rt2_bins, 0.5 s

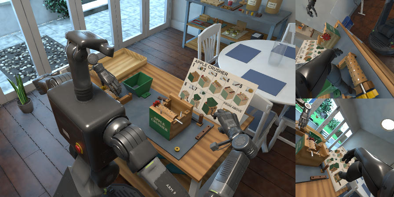R 441 -323 267, 45 45 -77, 39 68 62, 35, tips 15 22 125, 24 72 125, 6 72 125, -10 40 67, -21 39 60. L 345 378 109, 23 1 -97, -3 100 0, 96, tips 15 24 116, 21 -118 117, 5 -118 118, -13 -119 114, -28 -113 96. Base. Camera -295 -637 1035, 53 55 -65, 72 -69 0

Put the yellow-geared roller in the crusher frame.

0 128 128 128 128 128 128 161 128 128 128 128 128 128 128 128 128 128 128 128 128 128 128 128 127 109 128 128 128 0 128 128 128 128 128 128 128 128 128 128 128 128 128 128 128 128 128 128
